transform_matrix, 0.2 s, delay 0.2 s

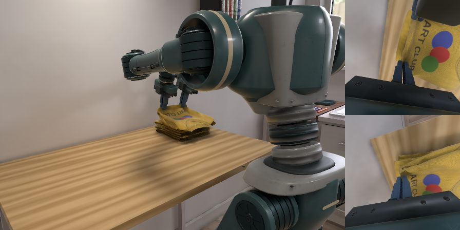R 639 -80 928, 26 15 -95, -94 -20 -28, 3. L 619 35 932, 31 -2 -95, -93 -20 -30, 5. Base. Camera -476 596 1186, 85 -47 -23, -49 -87 -2
right matrix: 0.236 -0.937 0.258 0.639 -0.968 -0.204 0.147 -0.080 -0.085 -0.284 -0.955 0.928; gripper: 0.003
left matrix: 0.186 -0.932 0.312 0.619 -0.980 -0.201 -0.016 0.035 0.077 -0.303 -0.950 0.932; gripper: 0.005
base: 0.000 0.000 0.000

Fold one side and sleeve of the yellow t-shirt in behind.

right matrix: 0.231 -0.940 0.251 0.628 -0.969 -0.199 0.146 -0.081 -0.087 -0.277 -0.957 0.965; gripper: 0.004
left matrix: 0.178 -0.937 0.301 0.608 -0.981 -0.193 -0.020 0.035 0.076 -0.292 -0.953 0.969
